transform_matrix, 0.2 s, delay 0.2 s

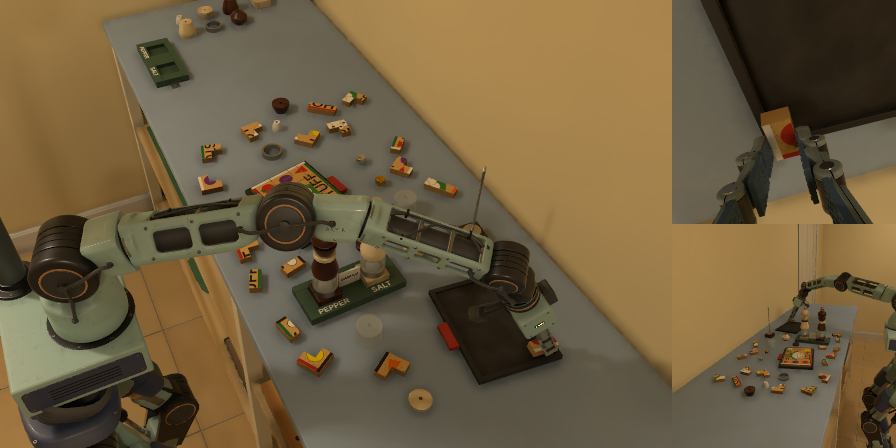R 771 -340 59, 45 -6 -89, 12 99 0, 25. Base. Camera 96 -846 1135, 30 63 -72, 90 -44 0
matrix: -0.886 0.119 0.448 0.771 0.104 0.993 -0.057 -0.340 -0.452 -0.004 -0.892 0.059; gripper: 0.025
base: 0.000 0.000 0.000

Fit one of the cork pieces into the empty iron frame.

matrix: -0.886 0.119 0.449 0.770 0.104 0.993 -0.058 -0.338 -0.452 -0.004 -0.892 0.049; gripper: 0.020
